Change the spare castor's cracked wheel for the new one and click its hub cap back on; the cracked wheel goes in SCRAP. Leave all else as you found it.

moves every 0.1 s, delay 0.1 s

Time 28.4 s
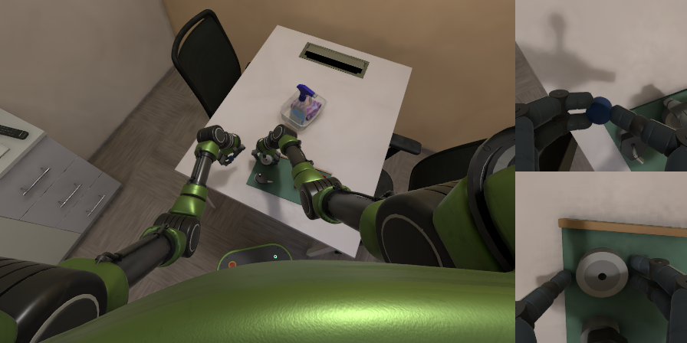C565 R513741378503600499598497478065t500458645i512540647m488540647e545645300 L474720369494600496581507558014t500516628i512484630m488485630e450647277

hold
Rt500504500i500496500m500496500
Rt500512500i500489500m500489500
Rt500504500i500497500m500497500
Rt500502500i500498500m500498500
Rt500501500i500499500m500499500
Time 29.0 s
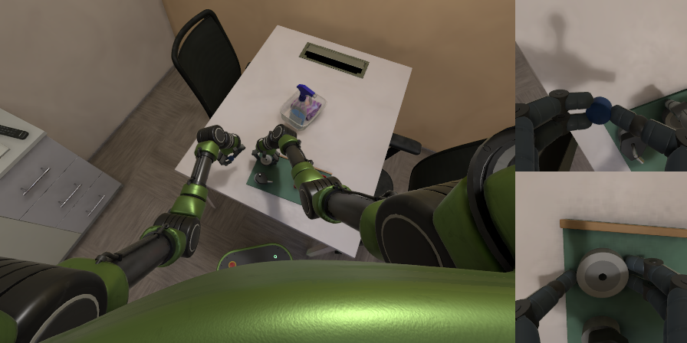C565 R513741379503600499598497478051t500465645i512534647m488534647e545645300 L474720369494600496581507558014t500516628i512484630m488485630e450647277

Rt500506499i500495499m500495499
Rt500510499i500492499m500492499
Rt500500501i500499500m500499500
Rt500503500i500496500m500497500
Rt500508498i500493499m500493499
R500497499t500511497i500491498m500491498
R500490499
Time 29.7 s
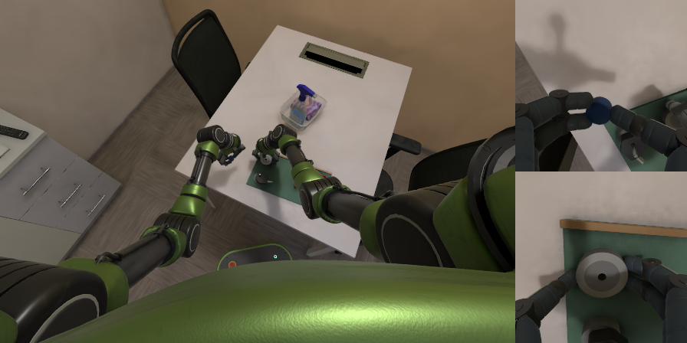C565 R513741379503600499598497478049t500467645i512532647m488533647e545645300 L474720369494600496581507558014t500516628i512484630m488485630e450647277

R500481499t500511498i500490498m500491498
R500467498500499500500
R500457495500497500500m500491499
R498456486500491500500
R497465475500485500500
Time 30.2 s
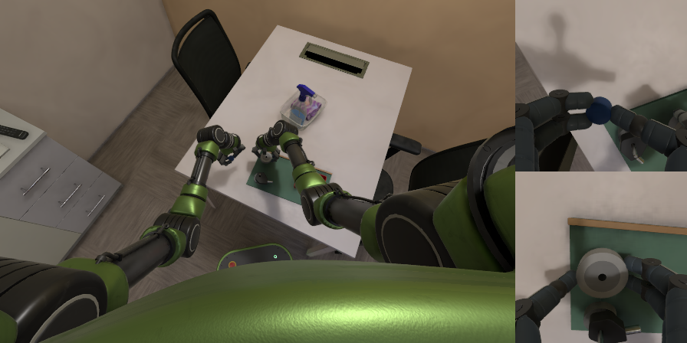C566 R512732378502600499598498479047t500468645i512532647m488532646e546647295 L474720369494600496581507558014t500516628i512484630m488485630e450647277

R496477468500481500500
R495486466500479500500
R495491465500478500500
R495493465499477500500
R495494465499477500500
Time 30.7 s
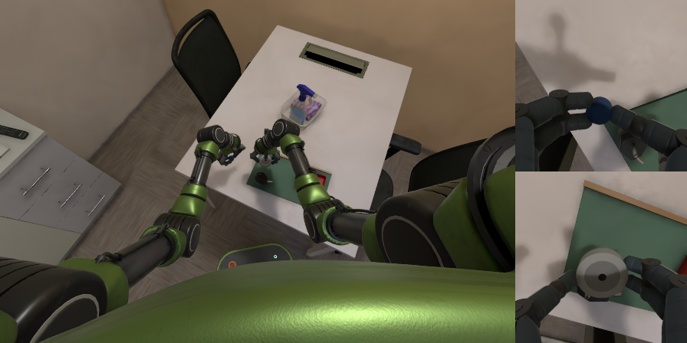C565 R511722367502600501600497505047t500468645i512532647m488532647e548651285 L474720369494600496581507558014t500516628i512484630m488485630e450647277

R495494465500477500500
R495494466500478500500
R496494468500480500500 Lm500504499
R497495474499484500500
R498497481499488500500
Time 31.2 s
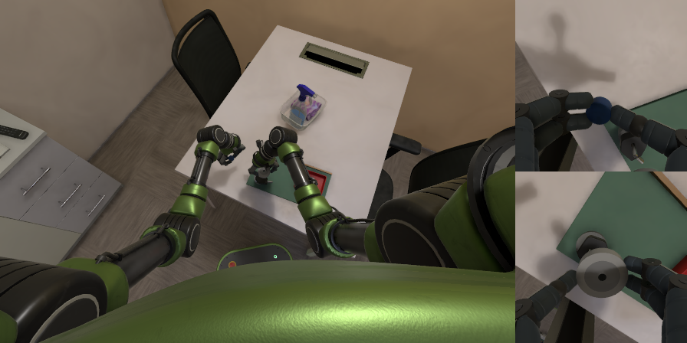C565 R509720353502600502593497536047t500468645i512532647m488532647e549652276 L474720369494600496581507558014t500516628i512484630m488485630e450647277

R498498489
R499499495
hold
hold
R497502505
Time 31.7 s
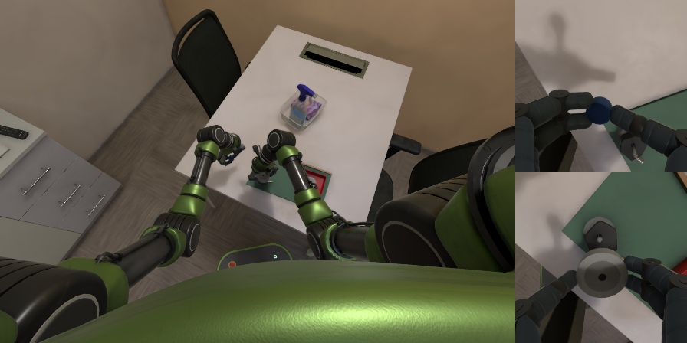C565 R508719348502600501589498546047t500468645i512532647m488532647e549653274 L474720369494600496581507558014t500516628i512484630m488485631e450647277

R493505512
R490511517
R490515518
R493517513
R497516506
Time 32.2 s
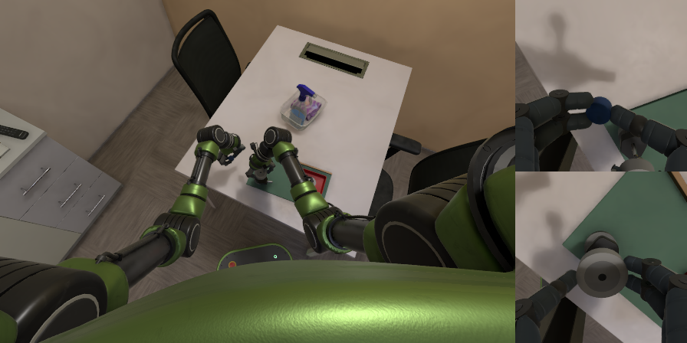C565 R505723354502600501589498546047t500468645i512532647m488532647e547652280 L474720369494600496581507558014t500516628i512484630m488485631e450647277

R499513501
R500509499
R500505499
hold
hold
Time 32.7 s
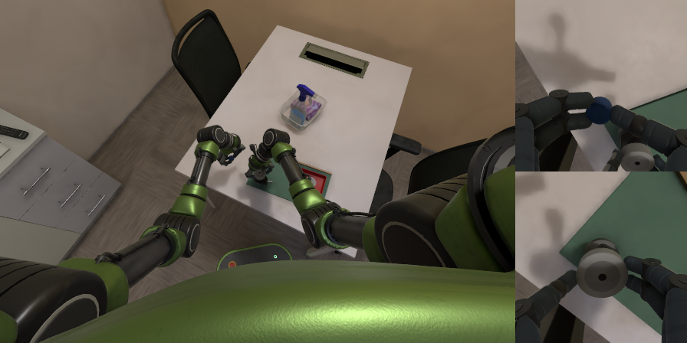C565 R505728355502600501589498546047t500468645i512532647m488532647e546651283 L474720369494600496581507558014t500516628i512484630m488485631e450647277

hold
hold
R500504499
R500509499
R500512499
R500512500
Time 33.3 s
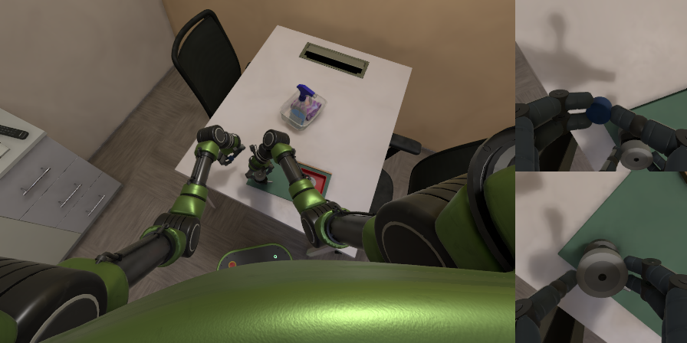C565 R505730355502600501589498546047t500468645i512532647m488532647e546651283 L474720369494600496581507558014t500516628i512484630m488485631e450647277

R500508499
R500504499
hold
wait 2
Rt500506499i500495499m500495499
Rt500501500i500499500m500499500
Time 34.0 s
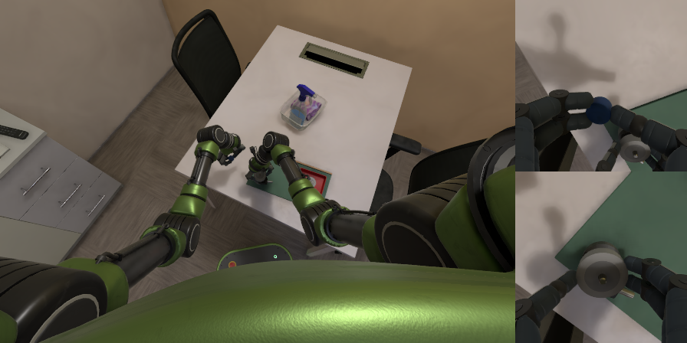C565 R505733355502600501589498546047t500468645i512532647m488532647e546650284 L474720369494600496581507558014t500516628i512484630m488485631e450647277

Rt500498500i500502500m500502500
Rt500497500i500503500m500503500
Rt500496500i500504500m500504500
Rt500494500i500506500m500507500
hold
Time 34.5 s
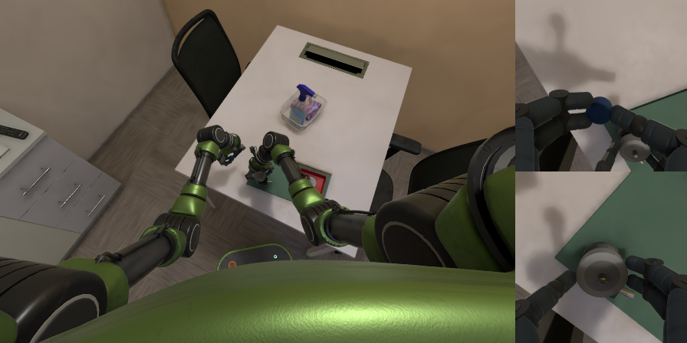C565 R505733355502600501589498546054t500464645i512535647m488535647e546650284 L474720369494600496581507558014t500516628i512484630m488485631e450647277

Rt500496500i500504500m500504500
Li500507497m500505497
hold
R500495499
R500487499
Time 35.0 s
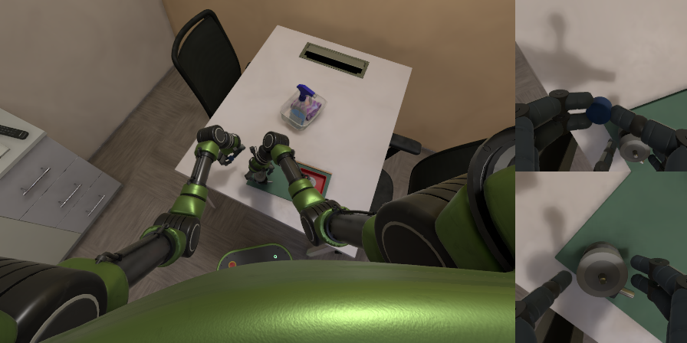C565 R505733355502600501589498546064t500459645i512540647m488540647e546651284 L474720369494600496581507558014t500516628i512484631m488485631e450647277

R503477502
R509467507
R519467517 L504499497
R530476528 L512499494
R540486537 L524498489
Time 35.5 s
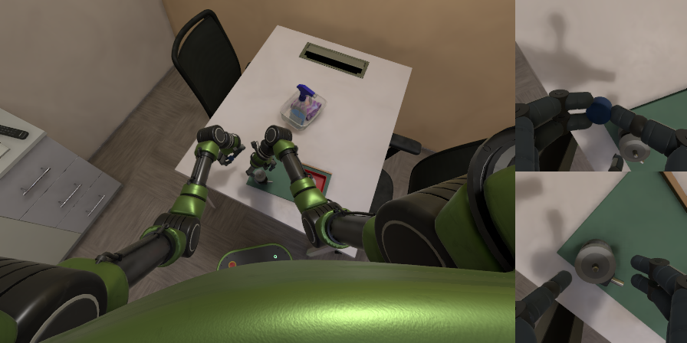C565 R507723357502600501589498546064t500459645i512540647m488540647e547651284 L474720369494600496581507558014t500516628i512484631m488485630e450647277

R545492541 L537498483
R547494542 L548497478
R547494542 L555497473
R546494540 L557498473
R544494539 L555501474
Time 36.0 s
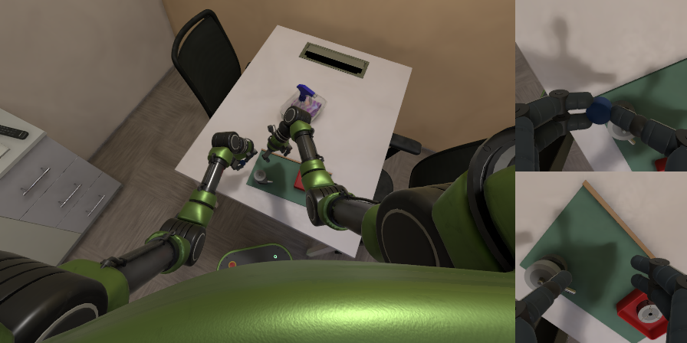C565 R525720374502600501589498546064t500459645i512540647m488541647e549647297 L489720362494600496581507558014t500516628i512484631m488485630e453648272

R537495533 L543507479
R529496526 L526514487
R518497516 L512515493
R509498508 L503510497
hold
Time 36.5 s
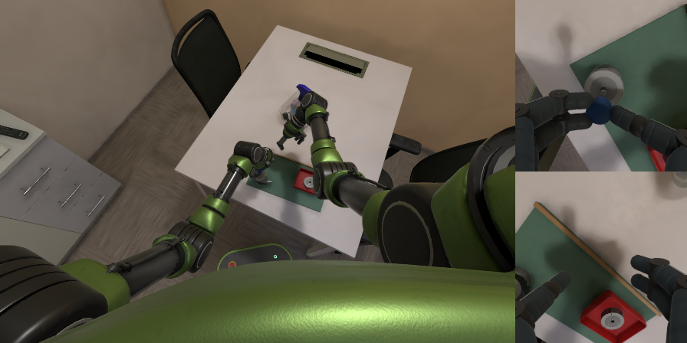C566 R540718387502600501589498546064t500459645i512540647m488541647e553640311 L505723354494600496581508558014t500516628i512484631m488485630e457649270

hold
hold
hold
hold
L499505500
L498511500
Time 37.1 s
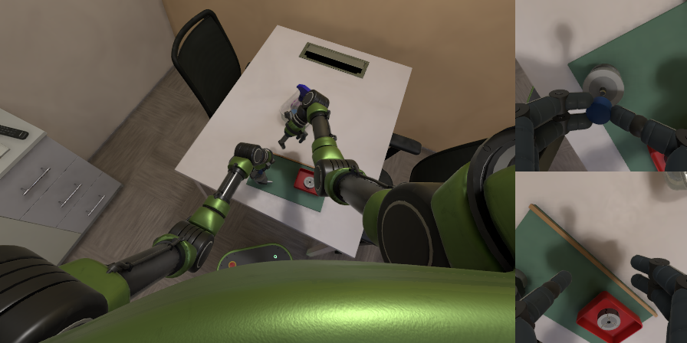C565 R541718388502600501589498546064t500459645i512540647m488541647e554639312 L505724354494600496581507558014t500516628i512484631m488485630e457649270

L498516500
L499517500
L499514500
L500511499
L500508499
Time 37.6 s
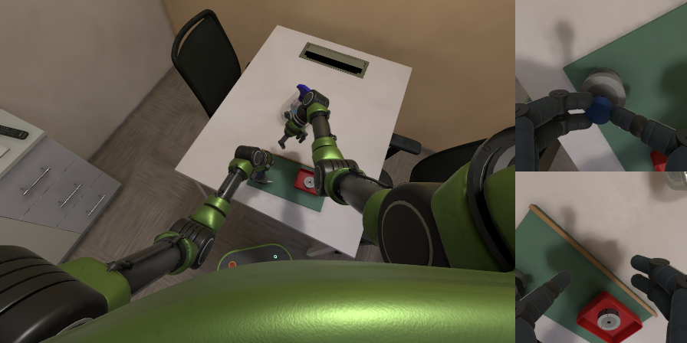C565 R541718388502600501589498546064t500459645i512540647m488541647e554639312 L505730355494600496581507558014t500516628i512484631m488485630e458648272

L500506498
hold
hold
L499500499
L499500499
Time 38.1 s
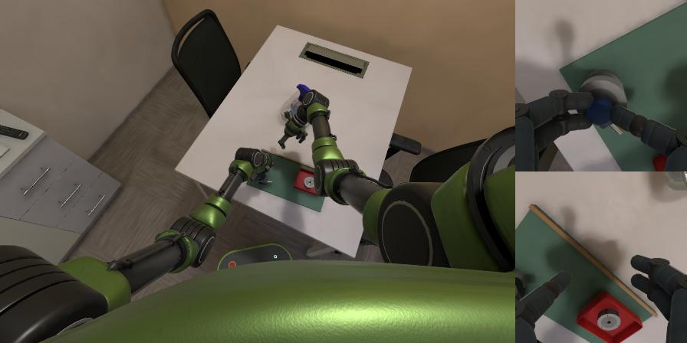C565 R541718388502600501589498546064t500459645i512540647m488541647e554639311 L505733355494600496581507558014t500516628i512484631m488485630e459647273

hold
hold
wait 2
L499499498m500504499
hold
hold
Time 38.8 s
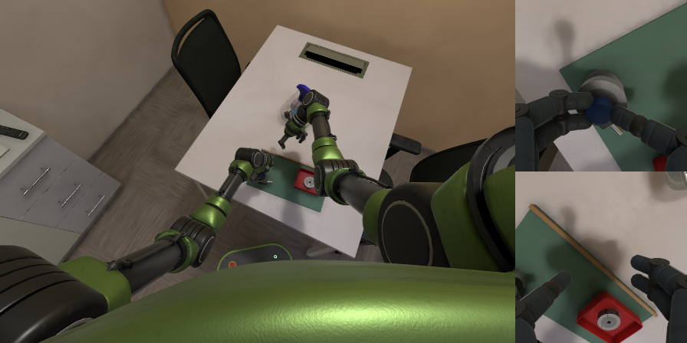C566 R541718388502600501589498546064t500459645i512540647m488541647e554639311 L505733355494600496581507558014t500516628i512484631m488485631e459647273

L499500498
hold
hold
Lt500497498i500503498m500502499
Lt500499500i500501500m500501500
Lt500501500i500498500m500498500
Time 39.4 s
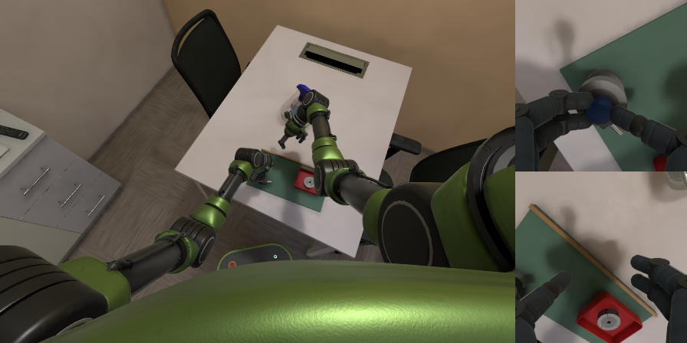C565 R541718388502600501589498546064t500459645i512540647m488541647e554639311 L505733355494600496581507558014t500516628i512484630m488485631e459648273

Lt500503500i500497500m500497500
Li500497500m500497500
hold
L499497499
L499493499
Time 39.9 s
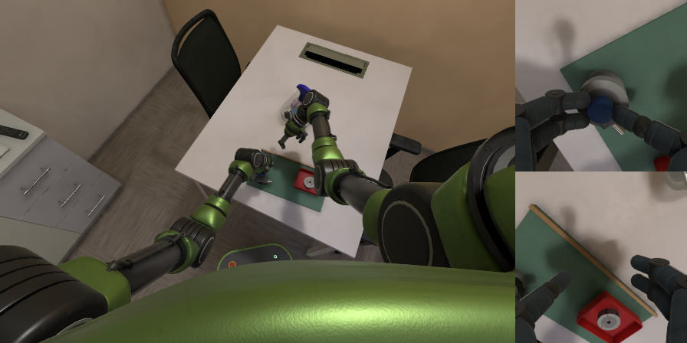C565 R541718388502600501589498546064t500459645i512540647m488541647e554639312 L505733354494600496581507558020t500519628i512481631m488482631e459648273

L499490499
L499489499
L499491499
Lm500499500
Lt500501501
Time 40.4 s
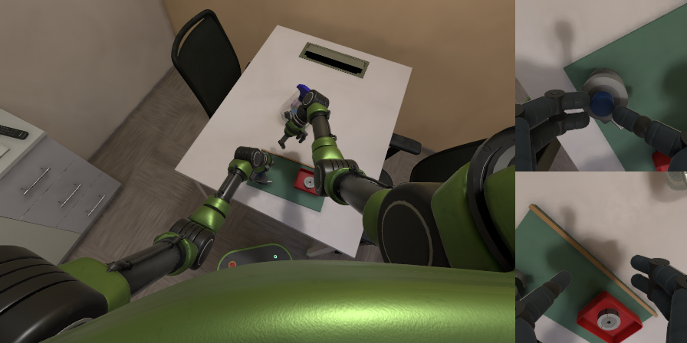C565 R541718388502600501589498546064t500459645i512540647m488541647e554639312 L505730354494600496581507558021t500519628i512481631m488482631e458648271

hold
hold
L500498499t500496501i500505500m500506500
L500497499
Lt500495500i500505500
Lt500495500i500505500m500506500
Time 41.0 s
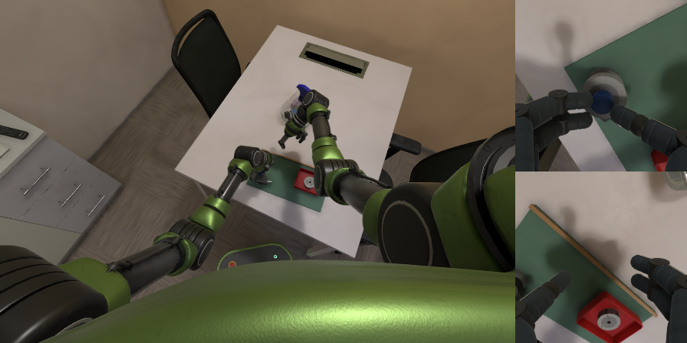C565 R541718388502600501589498546064t500459645i512540647m488541647e554639312 L505729354494600496581507558015t500517630i512484631m488486631e458648271

L500500499t500495500i500505500m500506500
L500502499t500495500i500505500m500506499
L499504499t500495500i500505500m500506499
L499506498t500495500i500505500m500505500
L499511498t500495500i500505500
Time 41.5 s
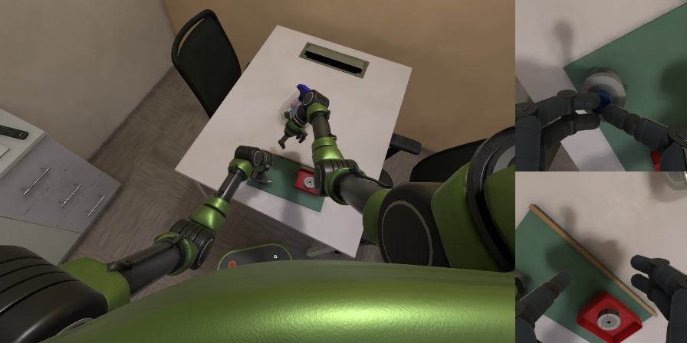C565 R541718388502600501589498546064t500459645i512540647m488541647e554639312 L505730355494600496581507558000t500509629i512491631m488493631e458648272

L498515497t500499500i500501499m500501499
L497517496t500498499i500503498m500503498
L496518496t500496498i500504498m500505498
L496517496t500495498i500506498m500506498
hold
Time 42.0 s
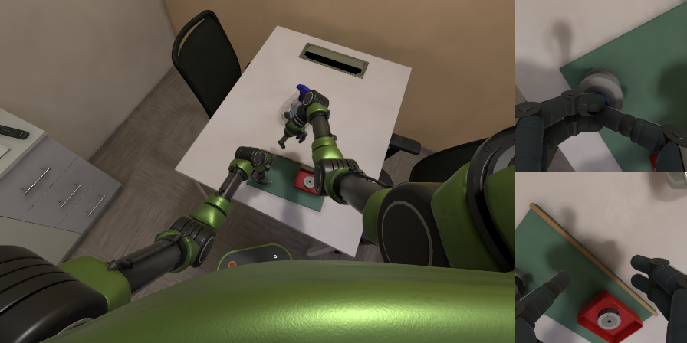C565 R541718389502600501589498546064t500459645i512540647m488541647e554639313 L505731356495600497581506558000t500503625i512495627m488496627e459648274

L497510496t500497500
L497504496i500504501
L498499497
L498495497
L498495497
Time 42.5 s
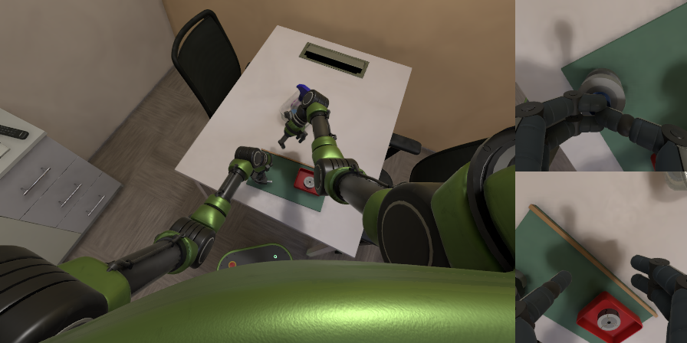C565 R541718388502600501589498546064t500459645i512540647m488541647e554639312 L505731355494600496581507558000t500503626i512496628m488498628e458648273

hold
Lt500496498i500504498m500505498
hold
hold
Lt500495498
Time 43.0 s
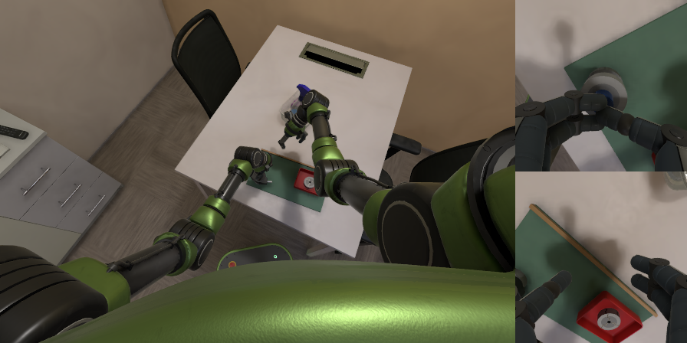C565 R541718388502600501589498546064t500459645i512540647m488541647e554639312 L505730354494600496581507558000t500504627i512497629m488498629e458648272

hold
Lt500496498m500504498
L500499499t500499500i500501500m500501499
Lt500501501i500500501m500499500
Lt500502501i500499501
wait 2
Lt500499500i500501499m500501499
hold
Lt500501501i500499500m500499500
L499498499t500508501i500493500m500493500
Lt500512501i500489500m500486501
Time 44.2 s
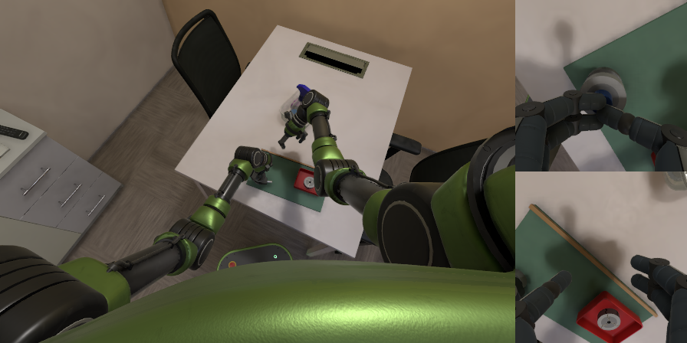C565 R541718388502600501589498546064t500459645i512540647m488541647e554639312 L505730354494600496581507558000t500505628i512495630m488496630e458648272

L499498499t500516501i500485500m500484500
hold
L499500499m500494500
L499501499t500502500
L500503499
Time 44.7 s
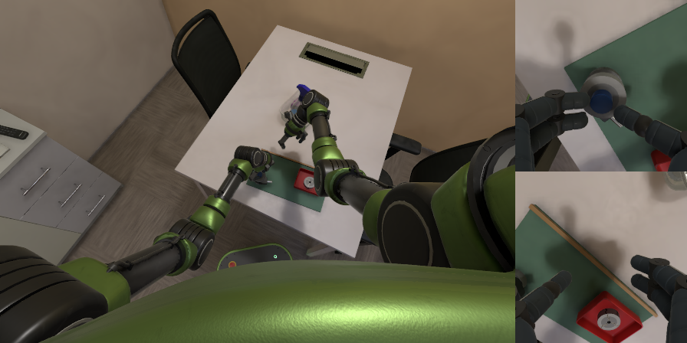C565 R541718388502600501589498546064t500459645i512540647m488541647e554639312 L505730354494600496581507558025t500522630i512480630m488480630e458648271

L500504499
L500506499
L499507499
L499508499
L499506499
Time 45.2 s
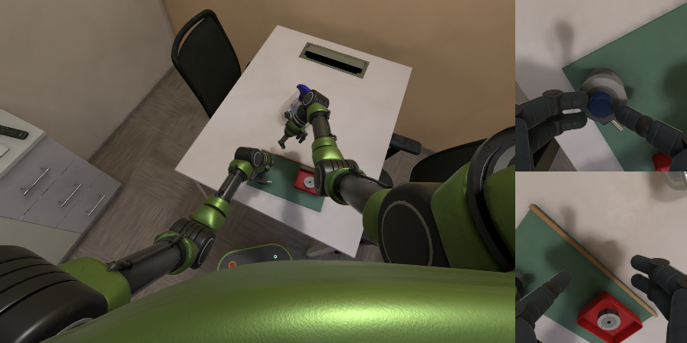C565 R541718388502600501589498546064t500459645i512540647m488541647e554639312 L505732354494600496581507558026t500522630i512479630m488479631e458648272

hold
L499502498
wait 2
Lt500496501i500505500m500505500
L499500498
Lt500496501i500505500m500505500
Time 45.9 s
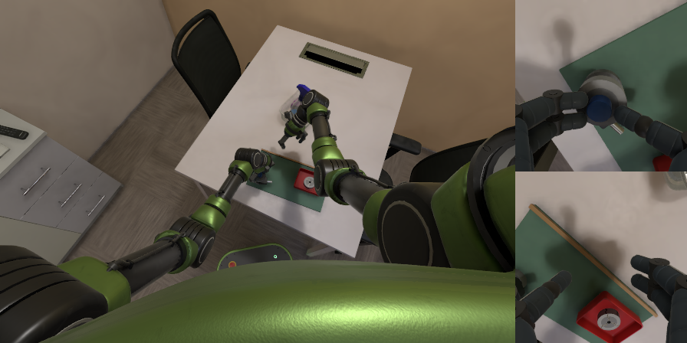C565 R541718388502600501589498546064t500459645i512540647m488541647e554639312 L505733355494600496581507558023t500521629i512480630m488480631e459648273

Lt500495500i500499500m500505500
Lt500499499i500502499m500501499
Lt500496497i500504498m500502498
L499499498t500494496i500508497m500504497
L499497498i500506497
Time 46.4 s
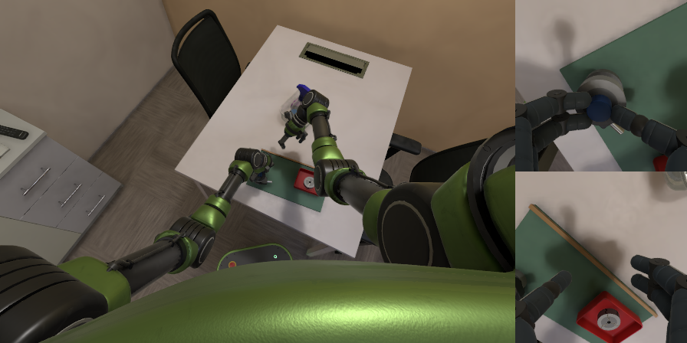C565 R541718388502600501589498546064t500459645i512540647m488541647e554639312 L505733355494600496581507558016t500517629i512482631m488485630e458648273

L499496499t500495498i500505498m500503499
hold
Lt500494497i500505498m500503499
Li500506497m500504498
Lt500493496i500507497m500505498
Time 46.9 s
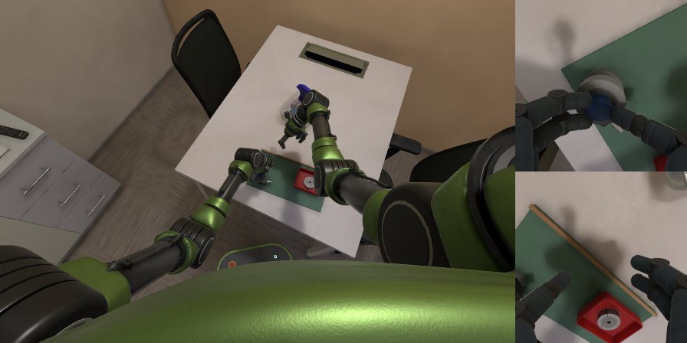C566 R541718388502600501589498546064t500459645i512540647m488541647e554639311 L505733354494600496581507558015t500516629i512483631m488485630e458648272

hold
hold
L499500499
hold
hold
L500500498t500494497m500504498
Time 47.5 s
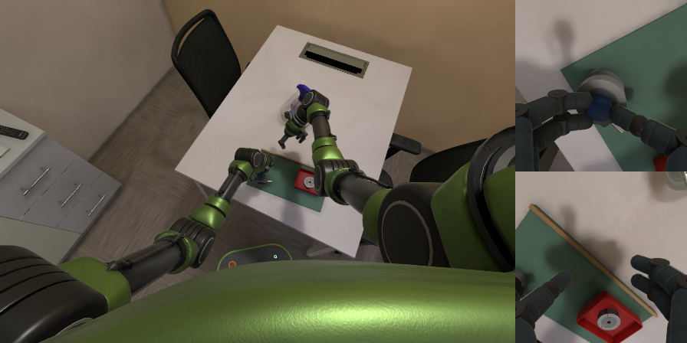C566 R541718388502600501589498546064t500459645i512540647m488541647e554639311 L505733355494600496581507558014t500516628i512483631m488486630e458648272

Lt500495498i500506498m500503499
hold
hold
hold
hold
hold
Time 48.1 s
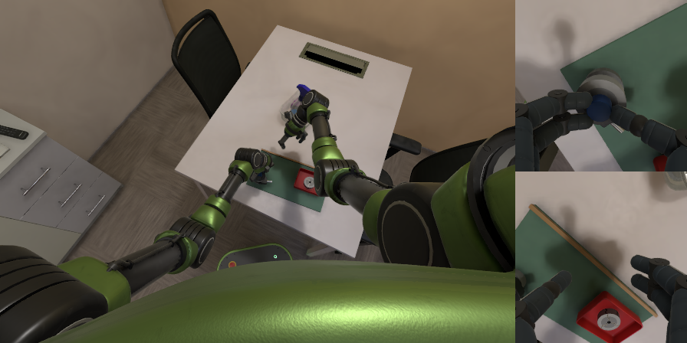C565 R541718388502600501589498546064t500459645i512540647m488541647e554639311 L505733354494600496581507558015t500516629i512483631m488486630e459648272

L499500498
hold
hold
L499499498
hold
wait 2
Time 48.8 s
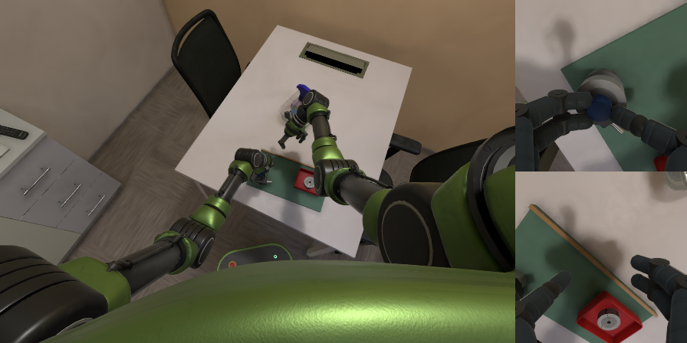C566 R541718388502600501589498546064t500459645i512540647m488541647e554639311 L505733354494600496581507558015t500516629i512483631m488486630e458648272

Lt500496498i500504498m500502499
Lt500499500i500502500m500501500
Lt500501500i500499500m500499500
Lt500502500i500498500m500498500
Lt500503500i500496500m500496500
Lt500504500i500496500m500495500
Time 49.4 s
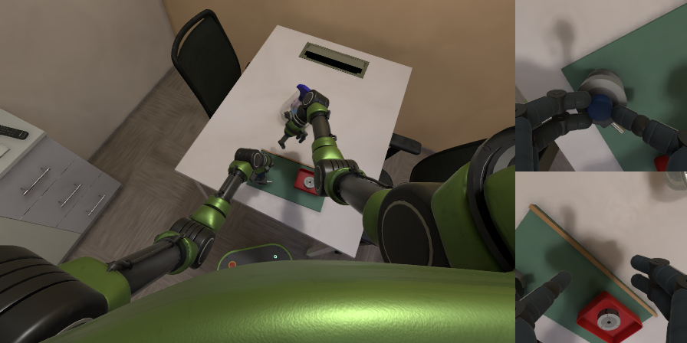C565 R541718388502600501589498546064t500459645i512540647m488541647e554639311 L505733354494600496581507558019t500519629i512481631m488484630e458648272

Lt500507500i500494500m500492500
Lt500507500i500496499m500494500
Lt500506500
Lt500505500
hold
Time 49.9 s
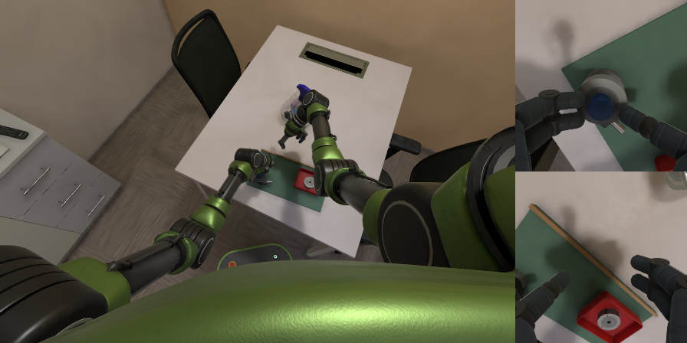C565 R541718388502600501589498546064t500459645i512540647m488541647e554639312 L505733354494600496581507558033t500526629i512476630m488477631e458648272

L500498499t500502501
L500495499t500498500
L499489499t500497500
L498482498t500497500
L495471496
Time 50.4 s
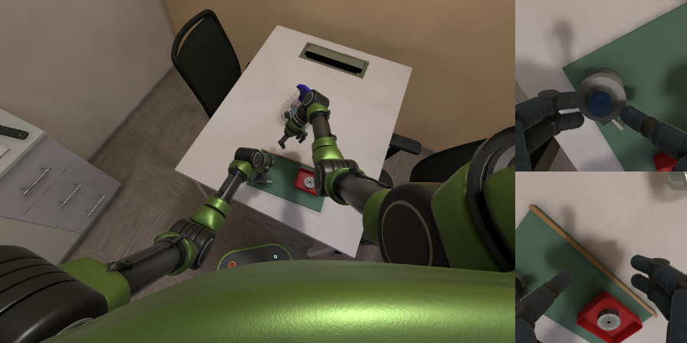C566 R541718388502600501589498546064t500459645i512540647m488541647e554639311 L505731354494600496581507558033t500527629i512476630m488476631e458648272

L491461493
L485458488
L480461485
L480469485
L484478488
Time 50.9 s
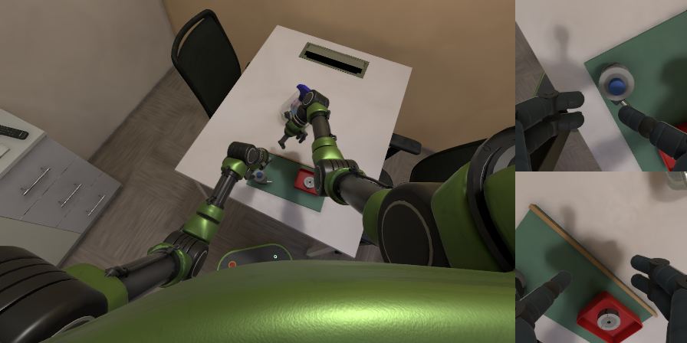C565 R541718388502600501589498546064t500459645i512540647m488541647e554639312 L500716351494600496581507558032t500525629i512476630m488476631e454651264

L491487493
L495494496
hold
L499499499
hold
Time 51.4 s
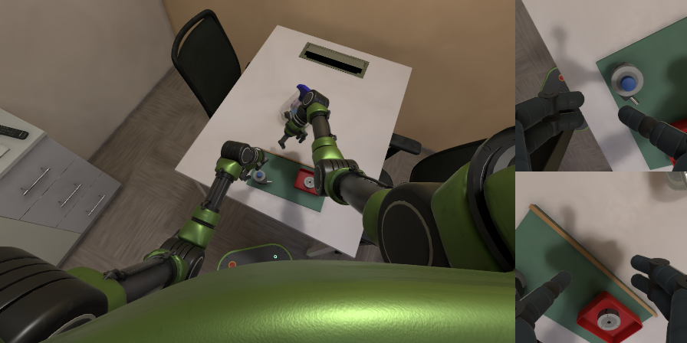C565 R541718388502600501589498546064t500459645i512540647m488541647e554639312 L497712348494600496581507558032t500525629i512476630m488476631e452652261

hold
hold
hold
hold
L500499500
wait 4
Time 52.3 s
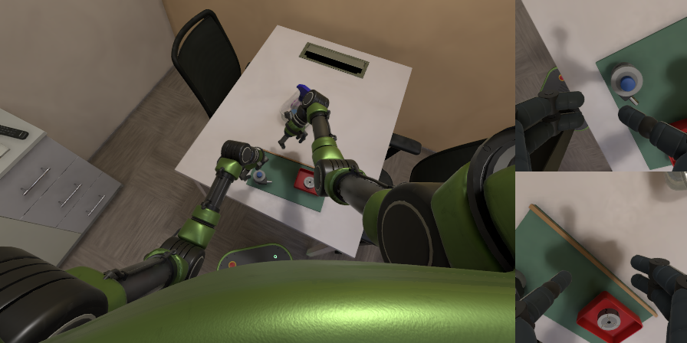C565 R541718388502600501589498546064t500459645i512540647m488541647e554639312 L497712349494600496581507558032t500525629i512476630m488476631e452652261

hold
hold
hold
hold
hold
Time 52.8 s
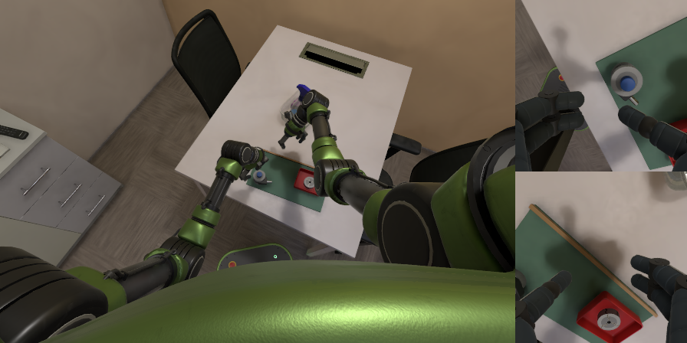C565 R541718388502600501589498546064t500459645i512540647m488541647e554639312 L497712349494600496581507558032t500525629i512476630m488476631e452651261

done
